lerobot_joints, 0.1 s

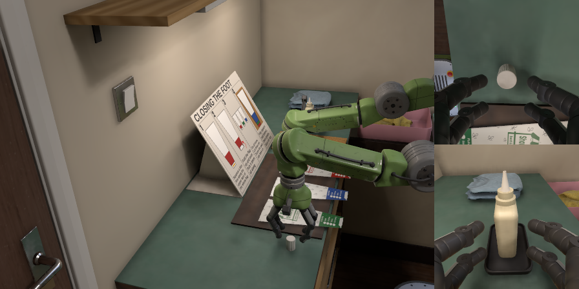R joints -8 23 39 18 73 115 -25, 601 -364 839, 0 -94 -34, -100 0 0, 50, tips 18 -33 146, 18 33 146, -18 32 146, -18 -33 147. L joints 14 -5 72 40 128 137 -65, 523 306 820, -1 0 -100, 100 0 -1, 45, tips 18 31 147, 18 -30 147, -18 -30 147, -18 30 147. Torso joints 634. Base. Camera 345 1224 1572, 33 -82 -46, -94 -34 -6
{"right_j1.pos": -7.6, "right_j2.pos": 22.9, "right_j3.pos": 38.8, "right_j4.pos": 17.8, "right_j5.pos": 73.0, "right_j6.pos": 114.7, "right_j7.pos": -25.2, "right_grip.pos": 39, "right_thumb_x.pos": 18.3, "right_thumb_y.pos": -33.0, "right_thumb_z.pos": 146.1, "right_index_x.pos": 18.4, "right_index_y.pos": 32.6, "right_index_z.pos": 146.5, "right_middle_x.pos": -18.4, "right_middle_y.pos": 32.5, "right_middle_z.pos": 146.4, "right_ring_x.pos": -18.4, "right_ring_y.pos": -32.7, "right_ring_z.pos": 146.5, "left_j1.pos": 13.7, "left_j2.pos": -5.5, "left_j3.pos": 72.4, "left_j4.pos": 39.8, "left_j5.pos": 128.2, "left_j6.pos": 136.6, "left_j7.pos": -65.3, "left_grip.pos": 36, "left_thumb_x.pos": 18.3, "left_thumb_y.pos": 30.8, "left_thumb_z.pos": 146.8, "left_index_x.pos": 18.4, "left_index_y.pos": -30.0, "left_index_z.pos": 146.7, "left_middle_x.pos": -18.4, "left_middle_y.pos": -29.9, "left_middle_z.pos": 146.6, "left_ring_x.pos": -18.4, "left_ring_y.pos": 30.5, "left_ring_z.pos": 146.5, "t1.pos": 634.0, "forward.pos": 0.0, "left.pos": 0.0, "turn_left.pos": 0.0}

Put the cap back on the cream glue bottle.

{"right_j1.pos": -5.2, "right_j2.pos": 22.0, "right_j3.pos": 38.4, "right_j4.pos": 19.2, "right_j5.pos": 74.5, "right_j6.pos": 111.0, "right_j7.pos": -24.0, "right_grip.pos": 39, "right_thumb_x.pos": 18.3, "right_thumb_y.pos": -33.0, "right_thumb_z.pos": 146.1, "right_index_x.pos": 18.4, "right_index_y.pos": 32.9, "right_index_z.pos": 146.5, "right_middle_x.pos": -18.4, "right_middle_y.pos": 32.8, "right_middle_z.pos": 146.4, "right_ring_x.pos": -18.4, "right_ring_y.pos": -33.0, "right_ring_z.pos": 146.5, "left_j1.pos": 13.7, "left_j2.pos": -5.7, "left_j3.pos": 70.2, "left_j4.pos": 41.2, "left_j5.pos": 129.9, "left_j6.pos": 134.3, "left_j7.pos": -63.7, "left_grip.pos": 36, "left_thumb_x.pos": 18.3, "left_thumb_y.pos": 30.0, "left_thumb_z.pos": 146.8, "left_index_x.pos": 18.4, "left_index_y.pos": -30.8, "left_index_z.pos": 146.7, "left_middle_x.pos": -18.4, "left_middle_y.pos": -30.2, "left_middle_z.pos": 146.6, "left_ring_x.pos": -18.4, "left_ring_y.pos": 30.7, "left_ring_z.pos": 146.5, "t1.pos": 634.0, "forward.pos": -0.1, "left.pos": 0.1, "turn_left.pos": 0.0}
